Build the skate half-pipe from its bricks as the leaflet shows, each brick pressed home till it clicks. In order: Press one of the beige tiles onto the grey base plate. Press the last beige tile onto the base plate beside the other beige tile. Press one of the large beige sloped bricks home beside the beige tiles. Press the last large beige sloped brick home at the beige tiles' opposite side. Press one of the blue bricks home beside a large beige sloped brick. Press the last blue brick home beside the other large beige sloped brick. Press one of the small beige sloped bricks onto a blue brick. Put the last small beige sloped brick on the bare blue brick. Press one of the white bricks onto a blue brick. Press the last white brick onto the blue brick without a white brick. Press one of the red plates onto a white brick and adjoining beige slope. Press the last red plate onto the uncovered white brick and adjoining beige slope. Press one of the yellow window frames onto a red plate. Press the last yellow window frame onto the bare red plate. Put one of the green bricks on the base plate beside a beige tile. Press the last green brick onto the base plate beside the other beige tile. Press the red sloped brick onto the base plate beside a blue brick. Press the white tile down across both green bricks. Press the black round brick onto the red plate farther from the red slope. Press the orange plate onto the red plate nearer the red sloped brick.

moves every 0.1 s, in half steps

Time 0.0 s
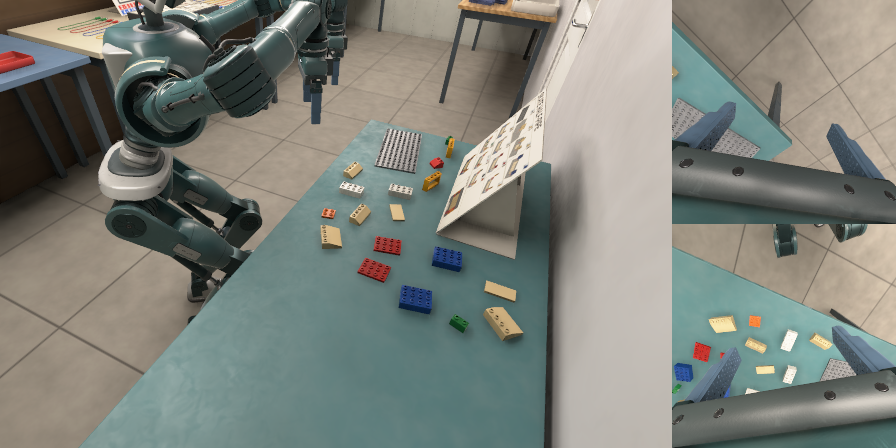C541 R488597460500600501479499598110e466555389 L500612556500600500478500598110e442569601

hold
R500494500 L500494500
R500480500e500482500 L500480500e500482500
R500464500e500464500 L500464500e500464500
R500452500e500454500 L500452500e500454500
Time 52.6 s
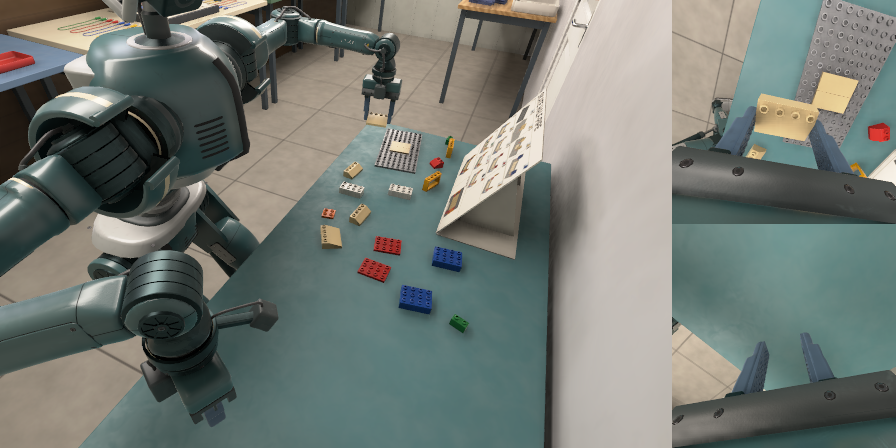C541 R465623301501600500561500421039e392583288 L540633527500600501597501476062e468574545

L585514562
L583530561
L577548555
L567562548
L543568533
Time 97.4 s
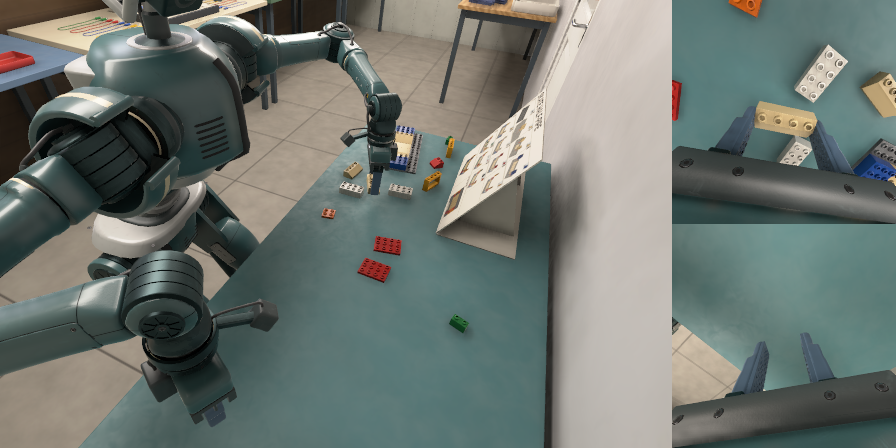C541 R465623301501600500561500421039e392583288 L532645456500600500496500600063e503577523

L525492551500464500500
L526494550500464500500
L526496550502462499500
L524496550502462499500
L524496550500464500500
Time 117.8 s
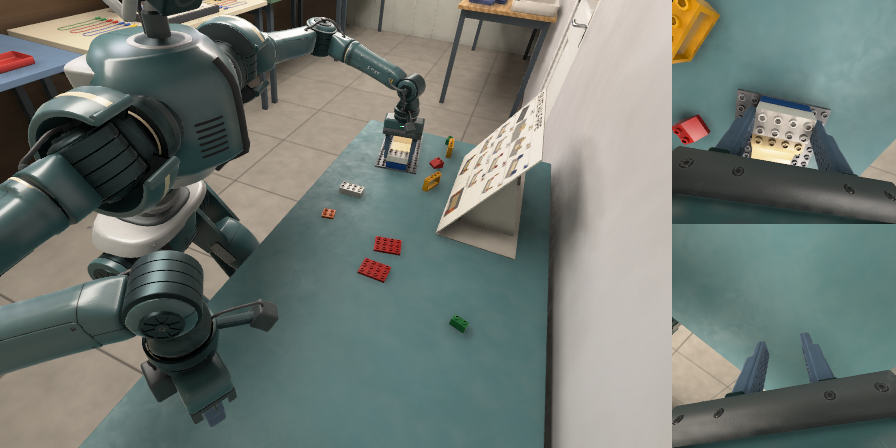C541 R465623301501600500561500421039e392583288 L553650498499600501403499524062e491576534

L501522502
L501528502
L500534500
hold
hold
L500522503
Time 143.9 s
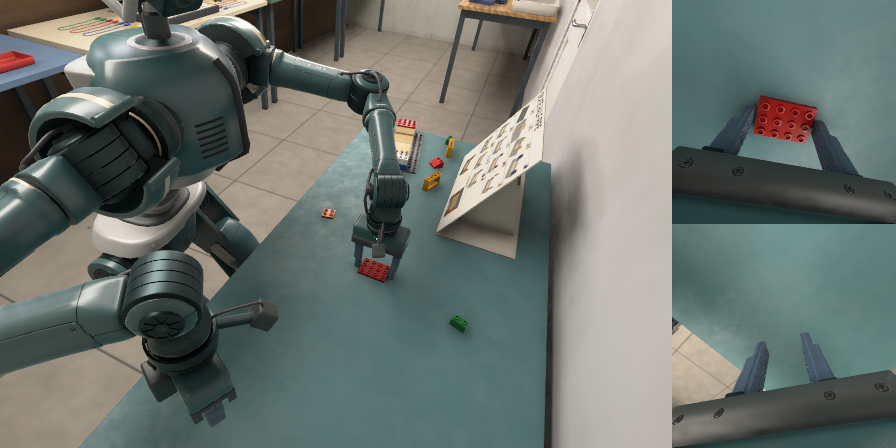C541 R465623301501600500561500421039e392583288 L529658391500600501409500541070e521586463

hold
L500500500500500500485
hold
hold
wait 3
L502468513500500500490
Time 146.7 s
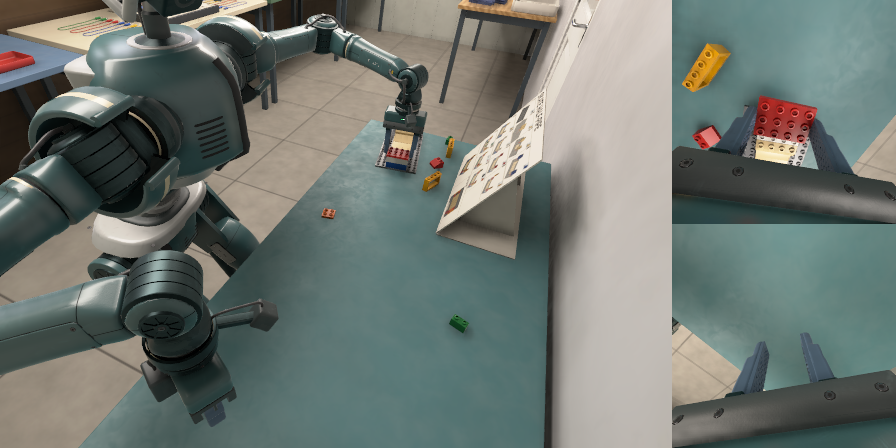C541 R465623301501600500561500421039e392583288 L552641492499600500404499527063e491575533

L516518563
L507512534
hold
L501500502
hold
hold
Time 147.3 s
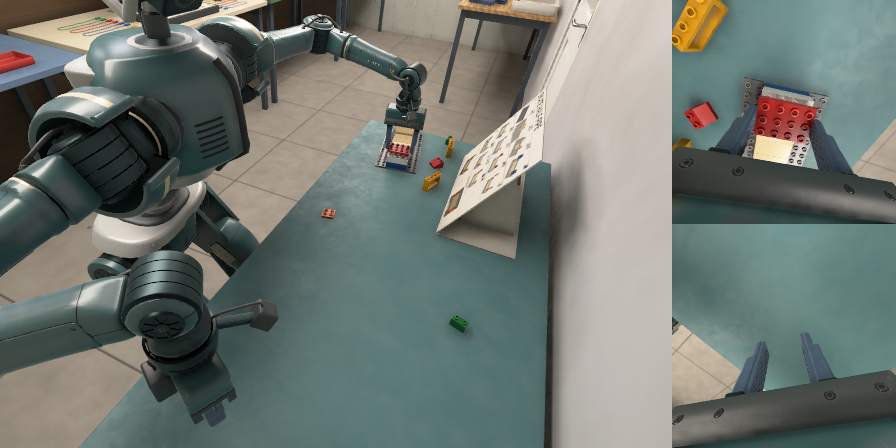C541 R465623301501600500561500421039e392583288 L554644501500600501403500525063e489575535

L500506497
L500512497e508494497
L500514497e505496496
L500510500
L500518500
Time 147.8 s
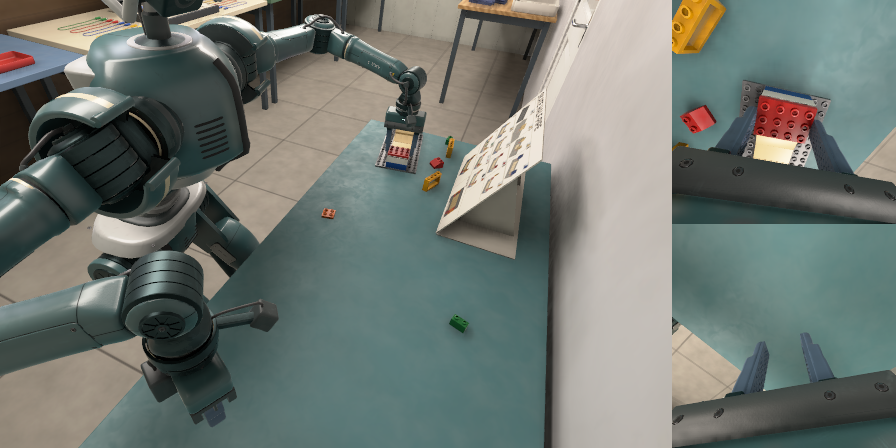C541 R465623301501600500561500421039e392583288 L554646501500600501403500525063e490575534

L500526500
L500536500500500500500
L500542500
L498544501
L498540501
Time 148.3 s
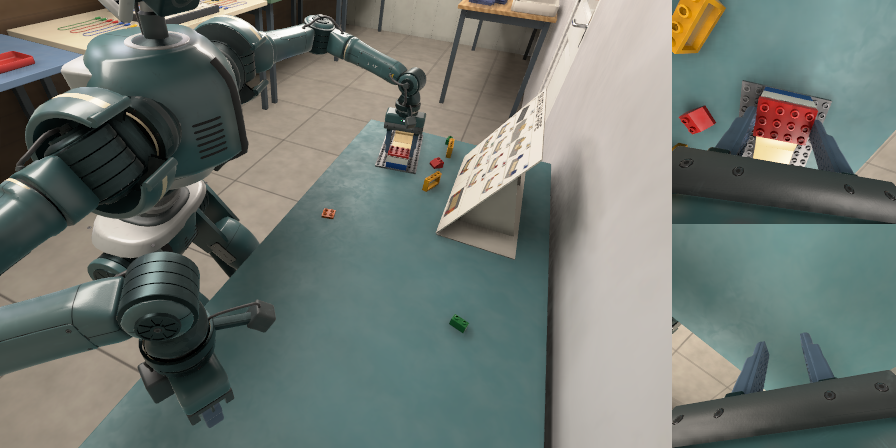C541 R465623301501600500561499421039e392583288 L554647501500600501403500525064e490576534

L498516501
L498502501
L500498500
hold
L500498500
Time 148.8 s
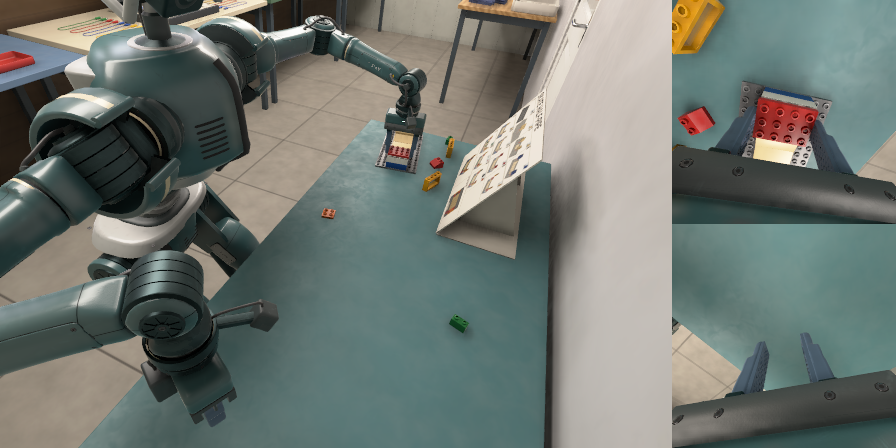C541 R465623301501600500561500421039e392583288 L554647501500600501403499525063e490576534

hold
hold
L500498500
L500496500
L498498501
hold
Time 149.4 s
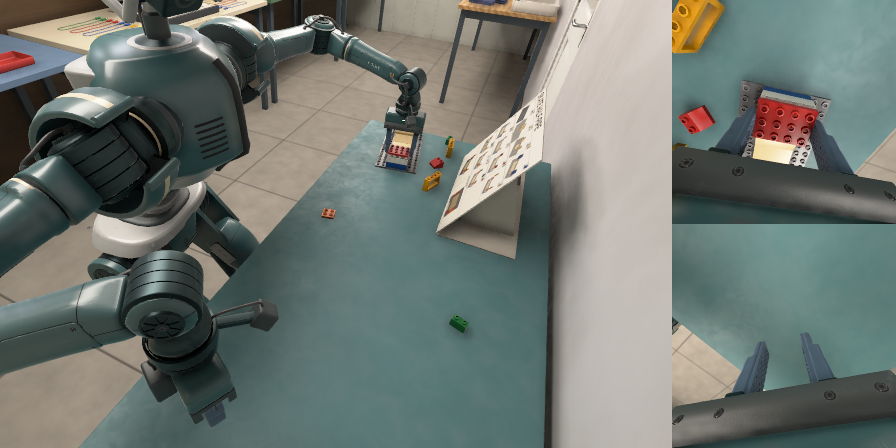C541 R465623301501600500561500421039e392583288 L554646501500600501403499525063e490575534

L498504501
L500508500
L500518500
L500526500
L498536501
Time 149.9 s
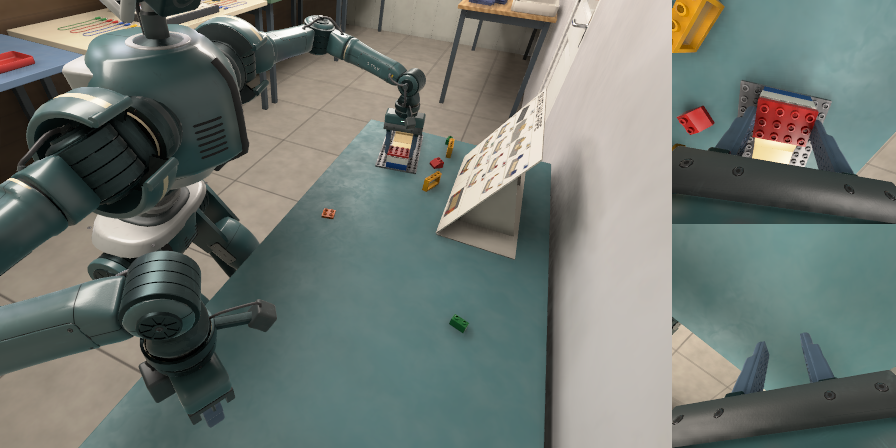C541 R465623301501600500561499421039e392583288 L554647501500600501403500525063e490576534

L498542501
L498544501
L498540501
L498526501500500503500
L498510501
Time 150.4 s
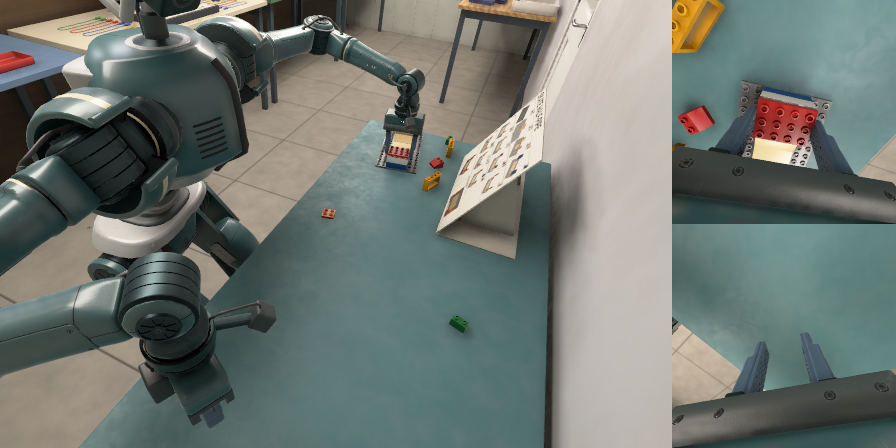C541 R465623301501600500561500421039e392583288 L554647501501600501403501525063e490576534

L498508501
L498506501
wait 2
L498520501
L498532501
L498540501
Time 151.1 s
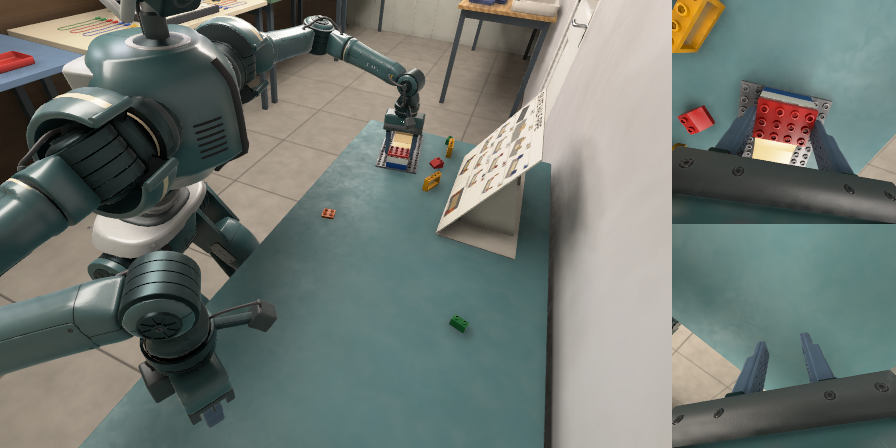C541 R465623300501600500561499421039e392583288 L554647501501600501403501525063e490576534

L498548501
L497550502
L497546502
L497528502
L497510502
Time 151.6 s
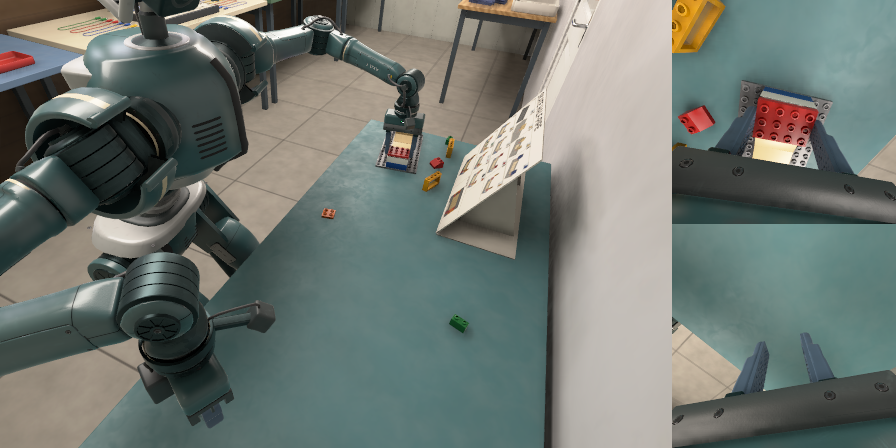C541 R465623300501600500561500421039e392583288 L554647501502600501403501525063e489576535

L497506502
hold
L498506501
hold
L498506501500500503510
L498506501500500503508
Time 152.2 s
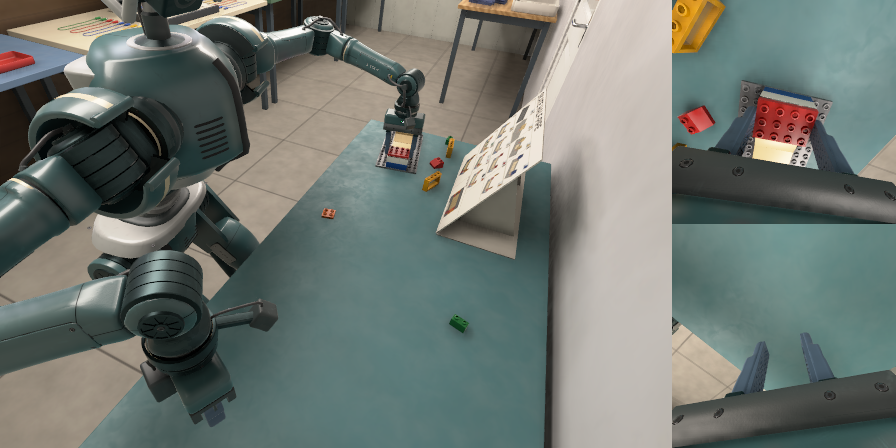C541 R465622301501600500561500421039e392583288 L554648501501600501403501525066e489576535

hold
hold
hold
hold
L500480500501500502500
L500462500500500503468
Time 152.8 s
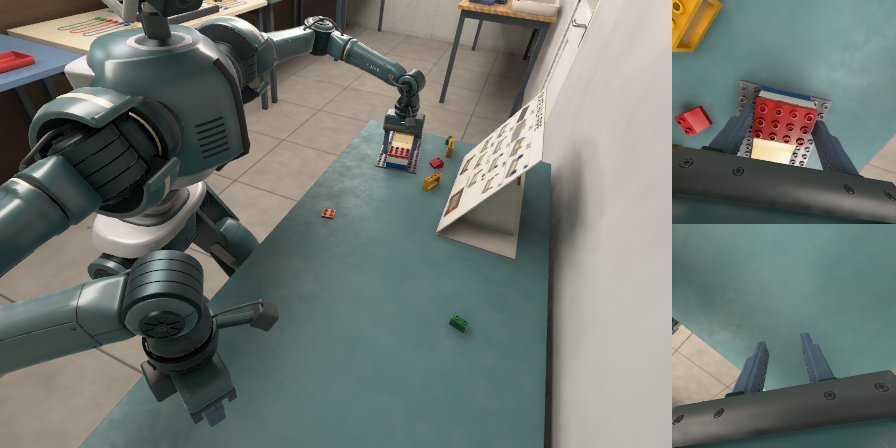C541 R465623301501600500561500421039e392583288 L554647501500600501403499525071e489576535

L500468500
hold
hold
hold
L500500500
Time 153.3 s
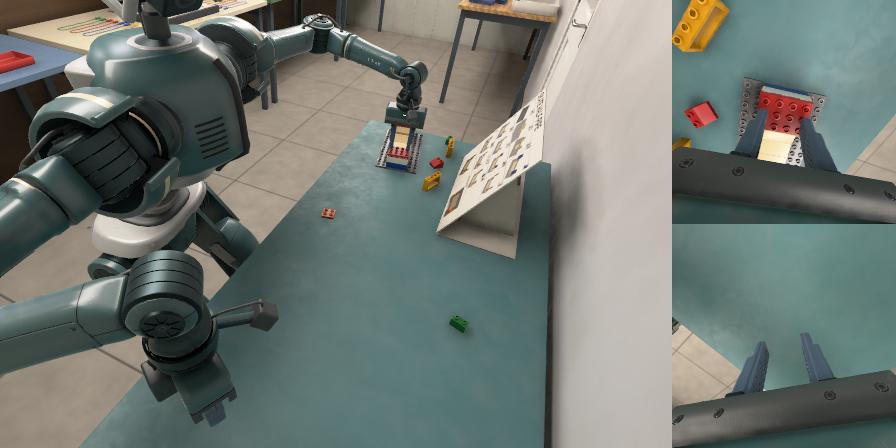C541 R465623301501600500561500421039e392583288 L554643501499600500403499525039e489575535

L500502500
L500508500
L500514500
L500526500
L500534500e505502496
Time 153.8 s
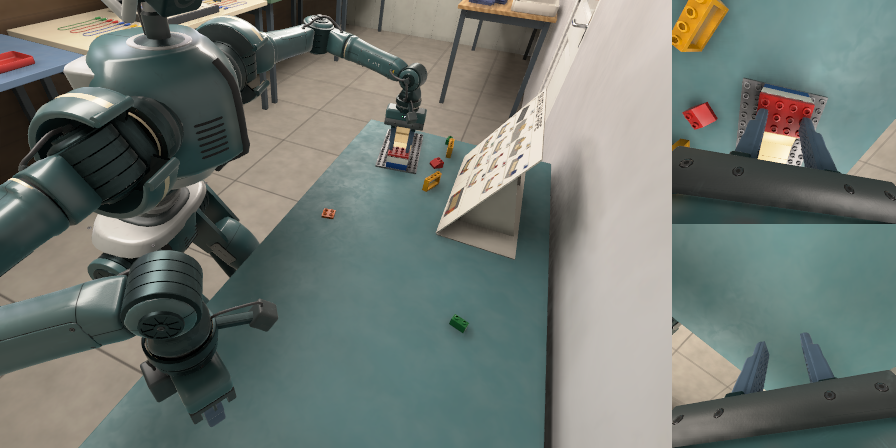C541 R465622301501600500561499421039e392583288 L554644501500600500403500525039e489575535

L500538500e505502496
L500534500
L500516500
L500502500
L500498500
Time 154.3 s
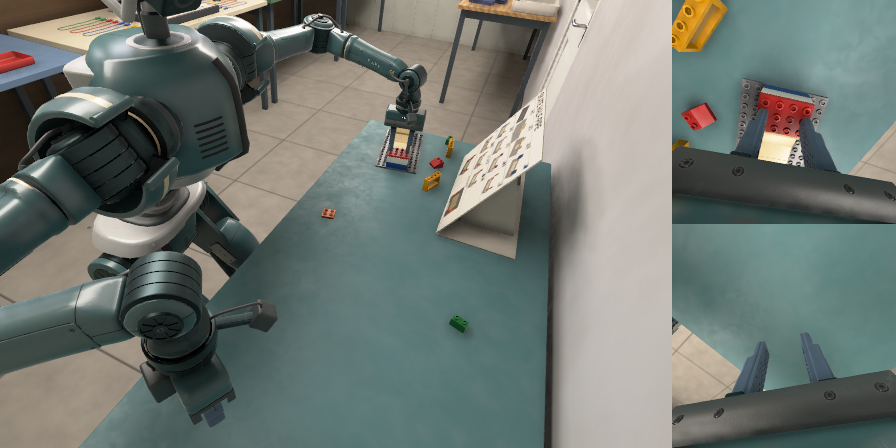C541 R465623301501600500561500421039e392583288 L554644501499600501403499525039e489575535

hold
hold
hold
L507488493500488500500
L516476481500476500540
L524476472500470500540
